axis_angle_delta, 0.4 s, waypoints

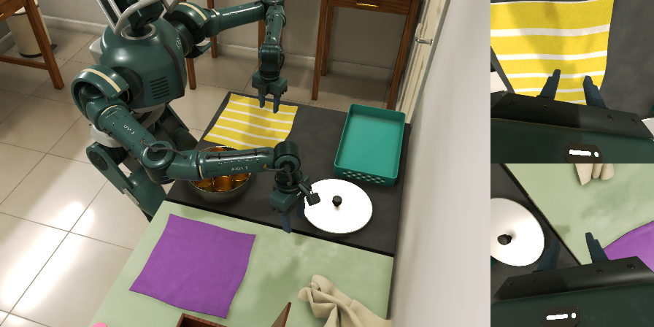R 648 -223 108, 16 -3 -99, -19 -98 0, 50. L 356 213 74, 0 0 -100, 99 -10 0, 44. Base. Camera 917 -928 1057, -36 61 -70, 88 48 -2

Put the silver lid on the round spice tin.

right position: 0.0 0.0 0.0
left position: 0.0 0.0 0.0; rotation: 0.44 -0.42 -0.79 0.1
base: -0.1 0.0 2.8
